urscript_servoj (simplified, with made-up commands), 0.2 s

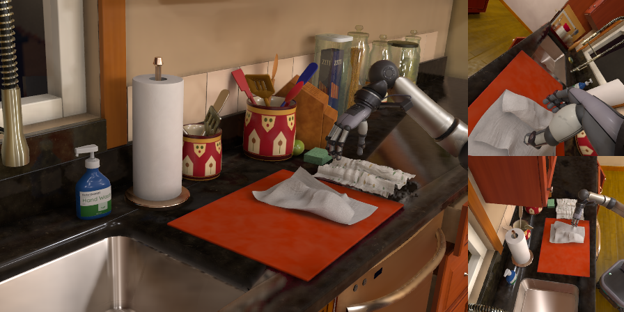R joints 145 111 73 98 -83 -96 -31, 339 -470 1061, 0 0 -100, 91 42 0, 59, tips 12 3 105, 18 75 106, 3 76 106, -10 76 103. Torso joints 764. Camera 818 771 1487, -16 -93 -33, -99 15 5
servoj([2.5342, 1.9422, 1.2702, 1.7119, -1.4448, -1.6807, -0.5462])
rq_move(67)
set_thumb([0.012, 0.003, 0.105])
set_index([0.018, 0.075, 0.106])
set_middle([0.003, 0.076, 0.106])
set_ring([-0.010, 0.076, 0.103])
set_torso([0.764])

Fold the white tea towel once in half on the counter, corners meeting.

servoj([2.5129, 1.9284, 1.1561, 1.6977, -1.4094, -1.5763, -0.6331])
rq_move(129)
set_thumb([0.013, 0.014, 0.104])
set_index([0.018, 0.069, 0.106])
set_middle([0.003, 0.072, 0.105])
set_ring([-0.010, 0.074, 0.103])
